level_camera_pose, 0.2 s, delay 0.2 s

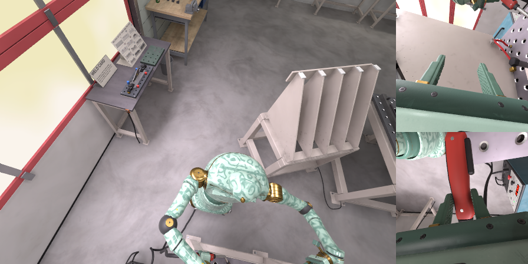R 105 1153 -172, -12 97 22, -18 20 -96, 34. L 608 1005 -218, -94 0 -35, -1 100 1, 62. Base. Camera 1351, 7 87 48, 100 -8 0
R526788207488597522482520404034 L652751195406500465499600501062 B500500500

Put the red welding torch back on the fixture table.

R527792194471595509491507401000 L652751196
